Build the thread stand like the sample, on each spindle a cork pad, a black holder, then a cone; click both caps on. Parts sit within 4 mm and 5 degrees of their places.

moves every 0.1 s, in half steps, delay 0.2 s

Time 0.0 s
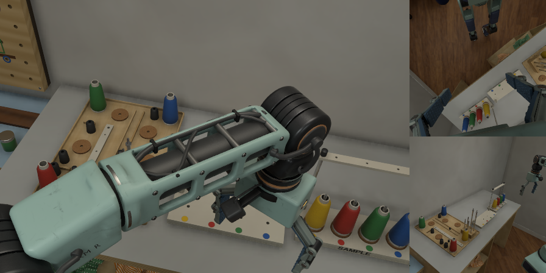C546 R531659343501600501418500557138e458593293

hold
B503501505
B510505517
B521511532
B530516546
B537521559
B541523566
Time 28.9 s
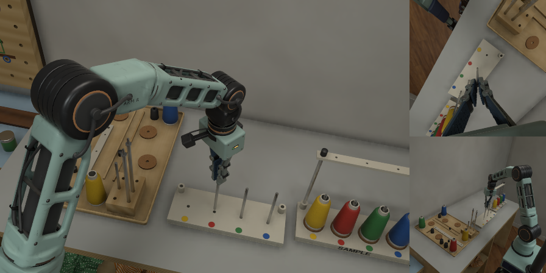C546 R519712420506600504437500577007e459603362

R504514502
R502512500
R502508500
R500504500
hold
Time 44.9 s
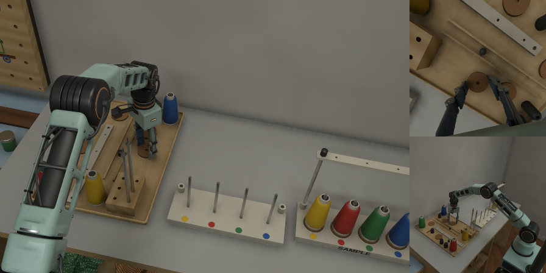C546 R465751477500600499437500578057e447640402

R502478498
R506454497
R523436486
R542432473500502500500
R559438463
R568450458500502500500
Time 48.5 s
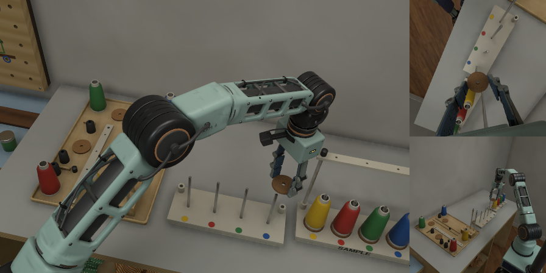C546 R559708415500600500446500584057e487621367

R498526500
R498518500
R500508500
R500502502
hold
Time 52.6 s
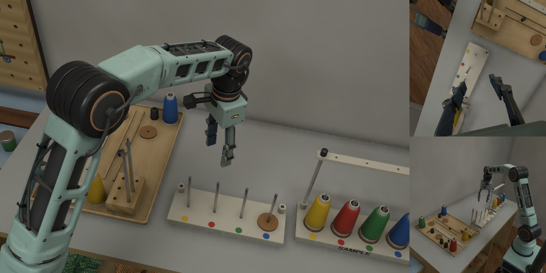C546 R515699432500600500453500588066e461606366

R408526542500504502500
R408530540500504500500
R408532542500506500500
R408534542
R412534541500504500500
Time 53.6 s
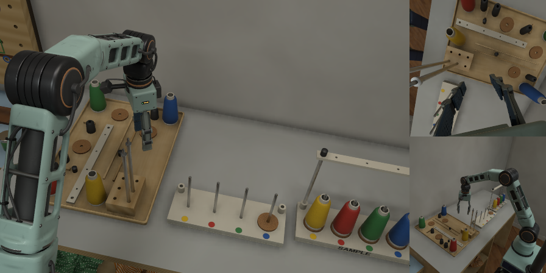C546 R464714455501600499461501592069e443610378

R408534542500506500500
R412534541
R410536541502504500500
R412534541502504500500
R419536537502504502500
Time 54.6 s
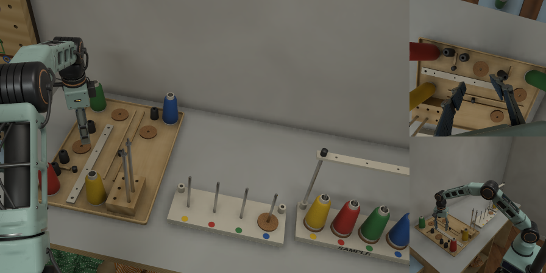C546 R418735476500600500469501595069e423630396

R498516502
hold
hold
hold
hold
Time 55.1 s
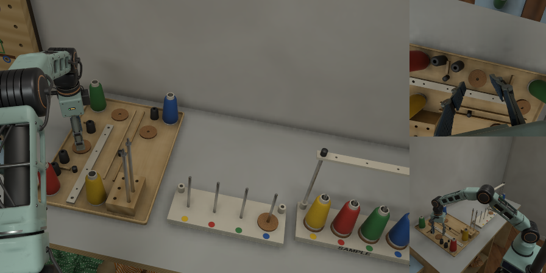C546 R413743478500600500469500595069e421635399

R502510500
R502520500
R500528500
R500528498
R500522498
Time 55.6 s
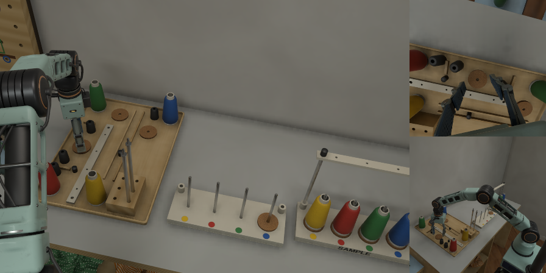C546 R414746478500600500469500595069e421636399

R500514500
R500510500
R500506500
R500504500
R500502500500502500480
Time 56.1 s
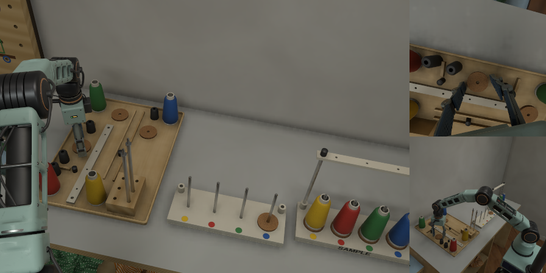C546 R414751478500600500469500595069e421638401

R500500500
hold
hold
hold
hold
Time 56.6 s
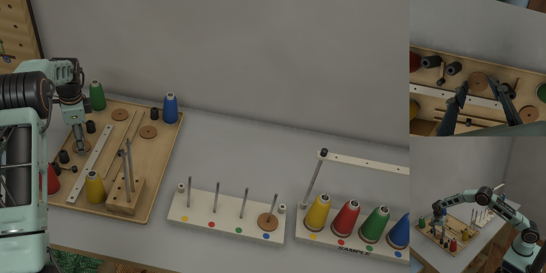C546 R414751478500600500470500595055e421638401

hold
hold
R502478500
R506454497
R527436486
R550432476
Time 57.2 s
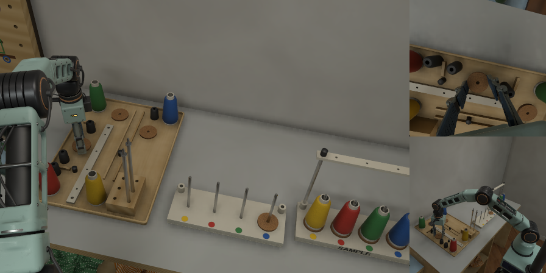C546 R414746477500600500470500595053e421636399

R571440470
R581454465
R588464461
R592468458498500500500
R596470456
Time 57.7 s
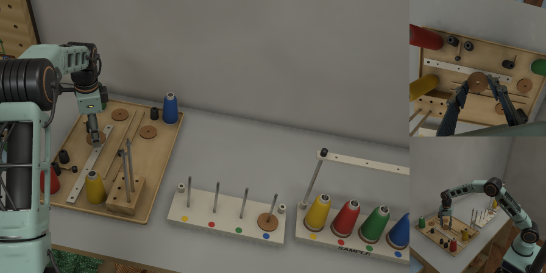C546 R431733470500600501470499595053e428624392

R600470456
R598468456
R598468456
R598468456
R596470456
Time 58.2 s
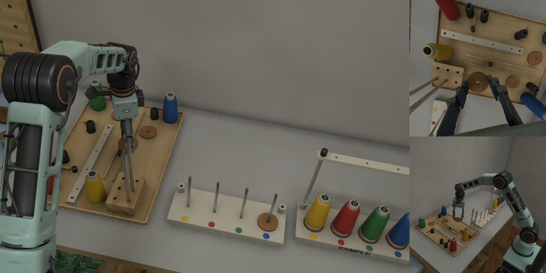C546 R458724458500600500470499595053e439614383

R596470456498500500500
R598468456
R598468456
R598468456
R598470458
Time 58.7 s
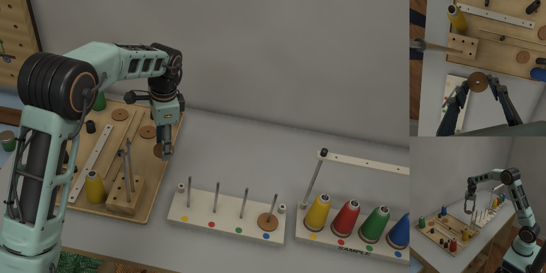C546 R484716447500600500470500595053e449609375

R600470456
R596468456500500500500
R596468458
R598468456
R596472458
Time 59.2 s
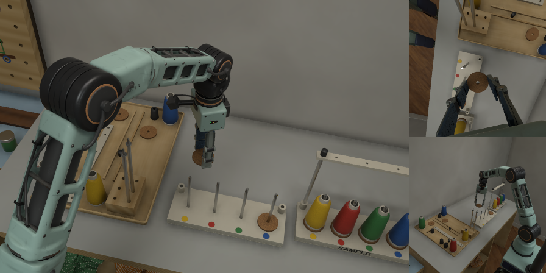C546 R511707435500600500470500595053e459608370

R594474460
R592480460
R581500463
R573516468
R548528480
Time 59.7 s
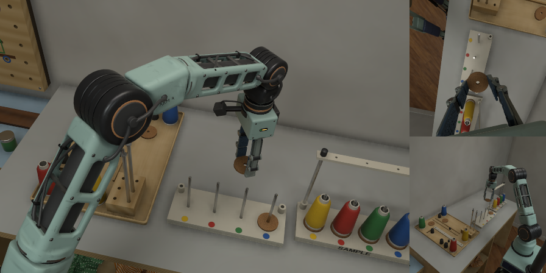C546 R539700423500600500470500595053e473612368

R521530492
R502520498
hold
hold
hold
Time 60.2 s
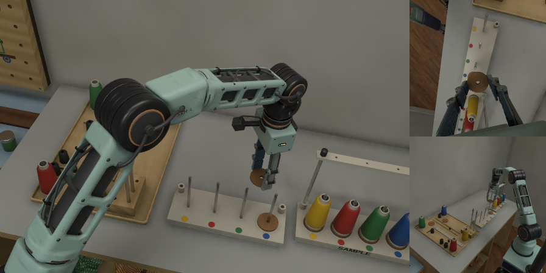C546 R546706420500600500470500595053e477615369

R484504497
R469508491
R463514489
R467524489
R481530492
R492530497
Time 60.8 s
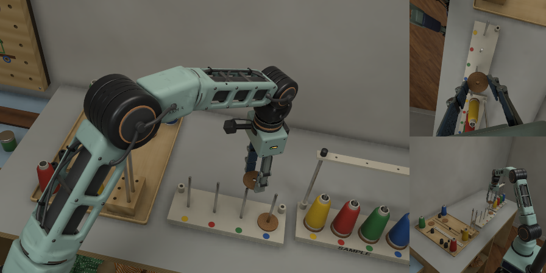C546 R540708418501600500470500595053e474612367

R498524500
R500518500
R500510500
hold
hold
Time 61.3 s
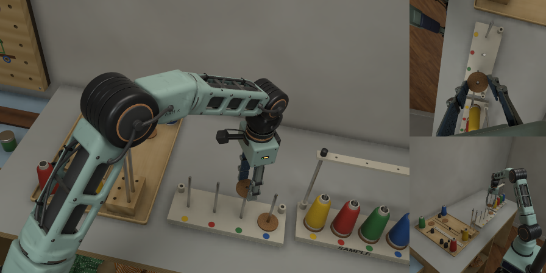C546 R538715417500600500470500595053e473612368

hold
R500516502
R500534502
R500546502
R500550500
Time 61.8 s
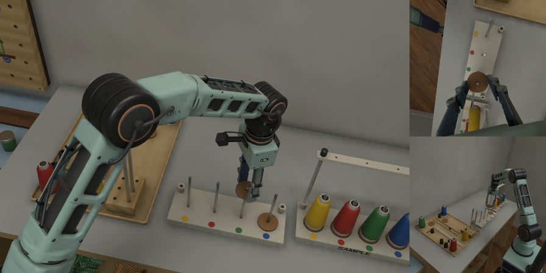C546 R538718417500600500470500595053e474613368

R500560500
R500566500
R500570500
R500566500
R500556500
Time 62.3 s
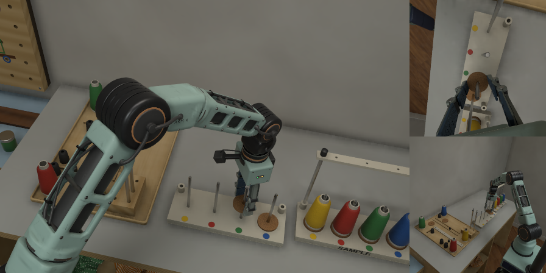C546 R538733418500600499470500595053e477618372

R500542500
R500528500
R500520500500500500513
R500510500
R500504500
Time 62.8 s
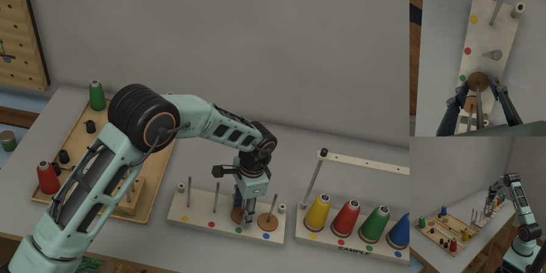C546 R538746418500600500470500595053e481623376

hold
hold
hold
R500478500
R500452500
R494422503
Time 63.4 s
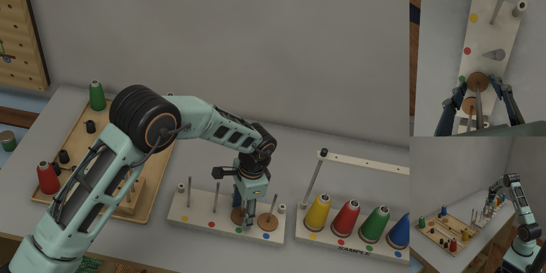C546 R538746418500600499470500595066e481623376

R487404507
R475398514
R462404519500500498500
R445418527
R431432536500500498500
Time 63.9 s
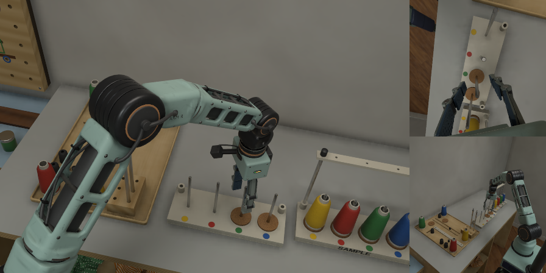C546 R534723420501600500470500595066e471612369

R420450547500502498500
R415468553500502498500
R417488561500500496500
R420500569500500496503
R425512580500502496503
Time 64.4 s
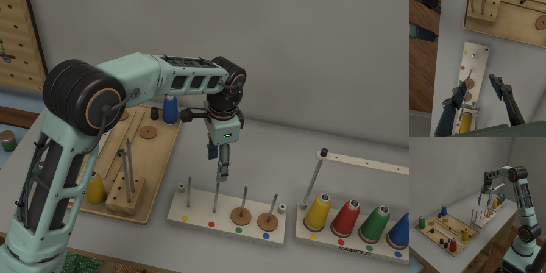C546 R516709430503600501471500596066e460606368

R433522583
R437528585502500498500
R441532583502500496500
R443536585502500496500
R444538588502502496500
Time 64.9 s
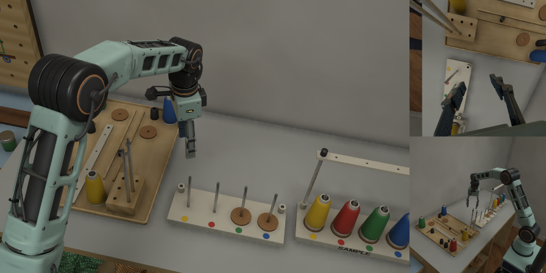C546 R496712451506600501471501596069e452611378

R444540588504502496500
R447538584502500496500
R447536584502500496500
R449538584
R451542578504500496500
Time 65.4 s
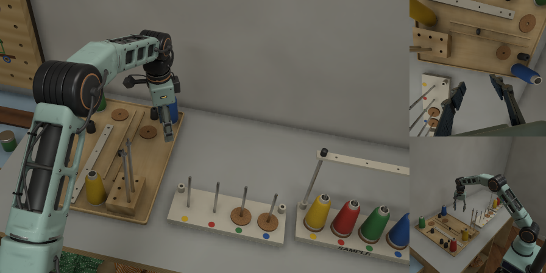C546 R480722474510599502472501596069e446626393

R456548573
R461556563502500498500
R470562550502500498500
R484550529
R493534513
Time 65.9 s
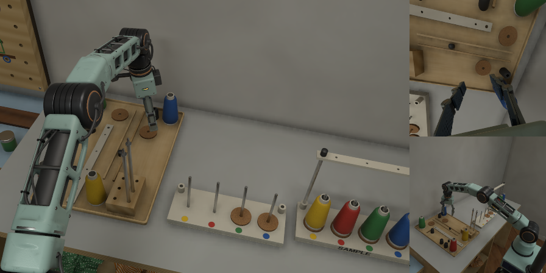C546 R466735494513599503473501596069e442650407

R499518506
hold
hold
hold
R500516498
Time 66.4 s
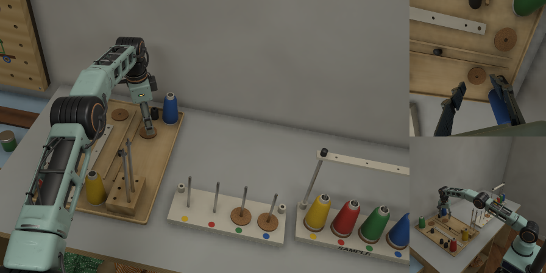C546 R464743498513599504473500596069e442659410

R498530498
R498534500
R500526500
R500518500
R500510500
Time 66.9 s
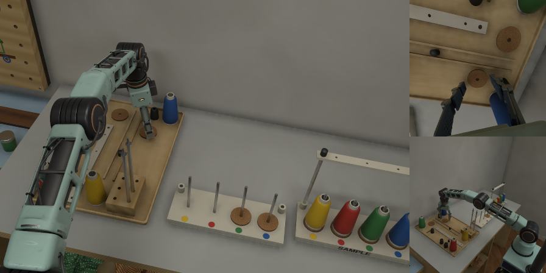C546 R464748498513599504473500596069e442661410

hold
hold
R500500500500500500480
hold
hold
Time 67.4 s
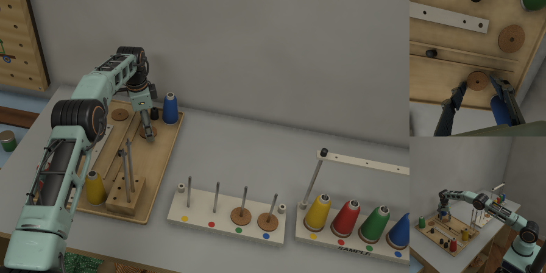C546 R464751498513599504473500596069e442662410

hold
hold
hold
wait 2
R502480500
R504456496
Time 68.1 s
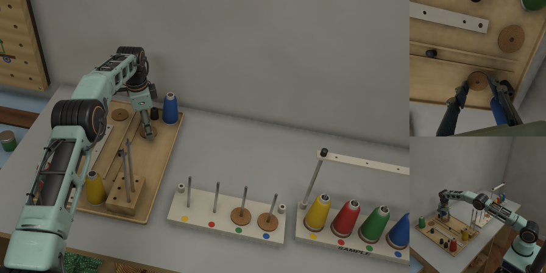C546 R464751498513599504473500596053e442662410

R516434481
R529430464
R540434449
R549444440498502500500
R554454434
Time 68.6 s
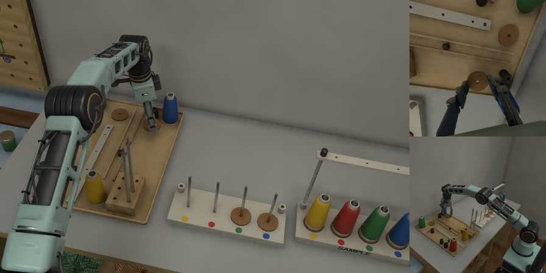C546 R468737493513599504473499596053e442649407

R558458431
R561458425
R561458423
R563458425
R563458425
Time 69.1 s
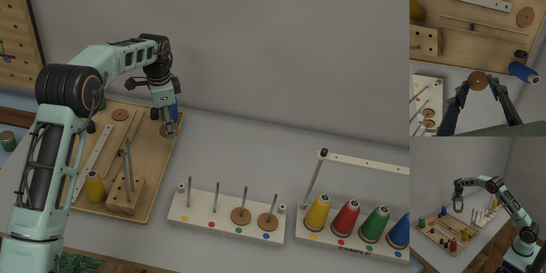C546 R484724474513599504473500596053e446627394

R561458425
R563458423498502500500
R563458423
R565458423
R563458425
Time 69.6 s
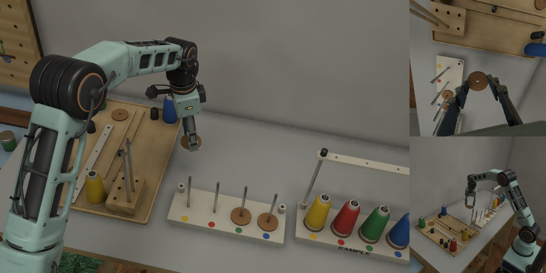C546 R501713453514599504474500597053e451613380

R562458427
R560462429500502500500
R556470430
R552490436
R547510444
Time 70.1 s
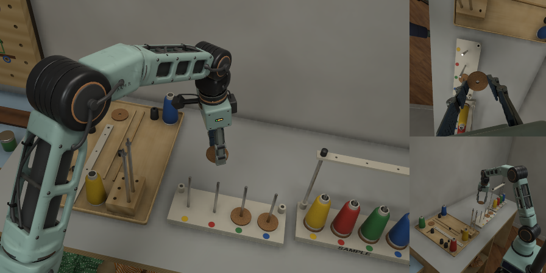C546 R520701431514599504475499597053e456604365

R531524465
R513526485
R502518496
hold
hold
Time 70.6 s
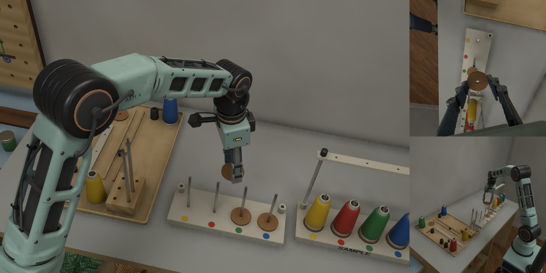C546 R527705423513599504475500597053e459604363

hold
R484504497
R469508491
R461514491
R467522491
R478530494
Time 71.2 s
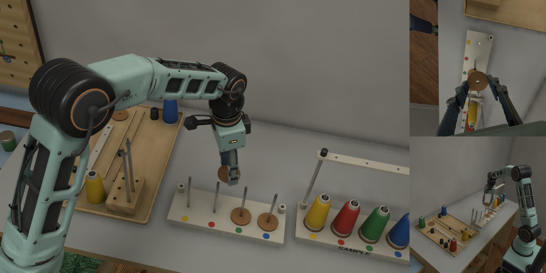C546 R523707422514599504475500597053e456602361

R492530497
R498526500
R500518500
hold
R500502500
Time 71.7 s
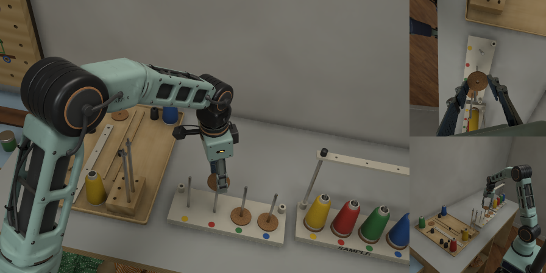C546 R519713421514599503475500597053e456602362

hold
hold
R500516500
R500534502
R500546502
R500552500
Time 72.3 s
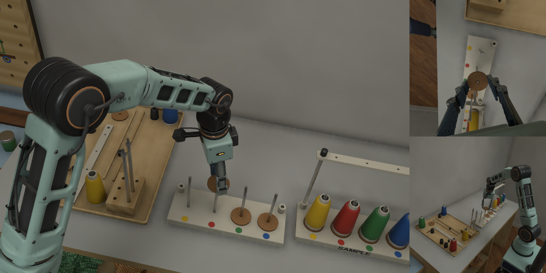C546 R519716421514599504475500597053e457603363

R500558500
R500564500
R500570500
R500568500
R500556500
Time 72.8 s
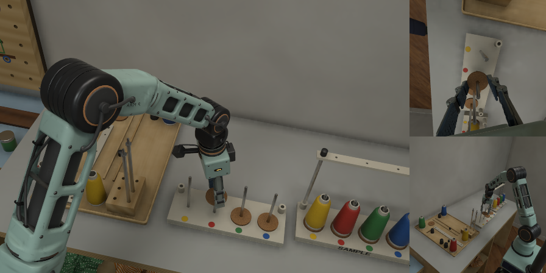C546 R519731421514599503475500597053e460608370

R500542500
R500528500
R500520500500500500513
R500510500
hold
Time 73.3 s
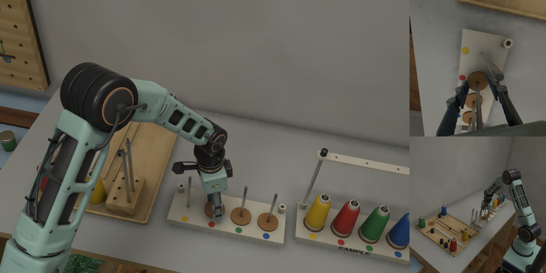C546 R519745421514599503475500597053e464614376

hold
hold
hold
R500478500
R500452500
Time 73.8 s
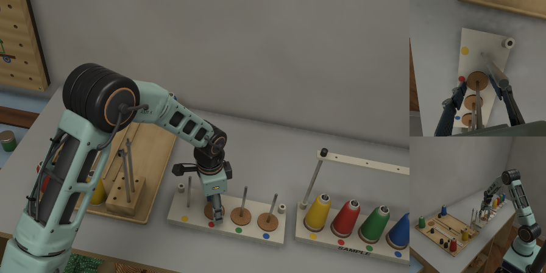C546 R519746421514599503475500597066e465614376

R498424502500498500500
R496406506500496500500
R491396511500494500500
R487396515500492500500
R482400525500486498500
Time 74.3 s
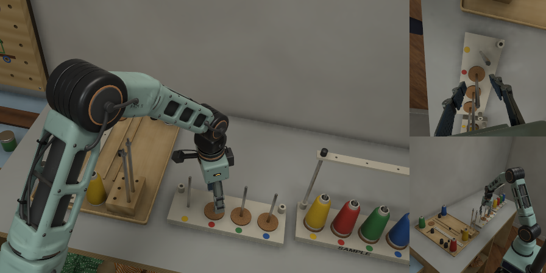C546 R519731422514599504474500596066e460608370

R473406534500480498500
R462420547500474498500
R455436558500468496500
R450460564500466496500
R448478564502464496500
